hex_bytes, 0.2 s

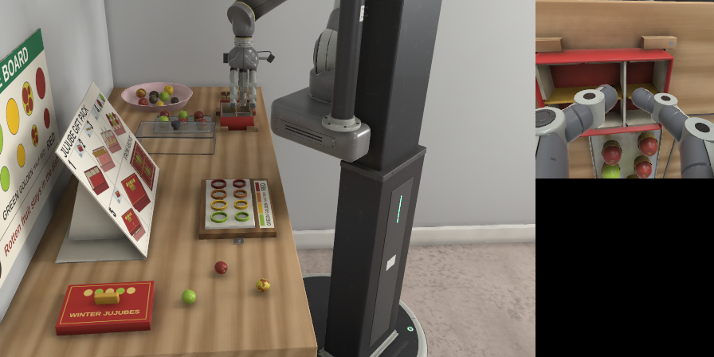R -68 654 1760, 0 99 -14, 4 -14 -99, 14, tips 0 -20 176, 30 125 157, 0 17 178, -30 125 157. Base. Camera 738, 1 47 88, 100 -2 0

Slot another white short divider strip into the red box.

7E173F75780B7C3991E9B800800800800800800800800800800800800800800800
